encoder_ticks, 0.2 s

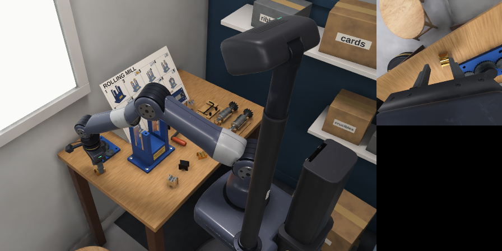R joints -25 69 50 0 61 123, 611 257 56, -1 0 -100, 99 -15 -1, 49. Torso joints 540. Base. Camera -315 681 1171, 51 -52 -68, -72 -69 0
1764,2838,2616,2050,2742,3452,49,540,0,0,2048

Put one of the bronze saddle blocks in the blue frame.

1765,2844,2607,2050,2745,3451,49,540,0,0,2048
